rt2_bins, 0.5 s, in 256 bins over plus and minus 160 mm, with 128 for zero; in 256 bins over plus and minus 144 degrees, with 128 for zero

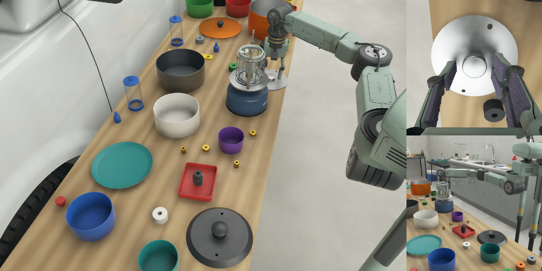R 778 -332 30, 0 0 -100, 81 59 0, 54. Base. Camera 108 636 847, 52 -47 -71, -67 -74 -1

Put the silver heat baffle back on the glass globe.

0 128 128 126 128 128 128 185 128 128 128
